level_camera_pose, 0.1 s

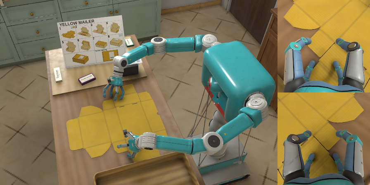R -179 1293 1160, -23 77 -59, -34 51 79, 84, tips 0 -49 123, 49 0 123, 0 48 123, -49 0 123. L -81 1295 821, -51 77 38, -13 -51 85, 81, tips 0 49 124, 49 0 123, 0 -46 123, -49 0 123. Base. Camera 1329, -1 73 68, 100 2 0
R455823540477577441466551579084t500500500i500500500m500500500r500500500 L480824455449577538487449585081t500500500i500500500m500500500r500500500 B500500500

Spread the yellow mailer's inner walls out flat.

R455824540477577441466551579085i501500500m500501500r499500500 L480825456449577539487449585087i501500500m500495501r499500500
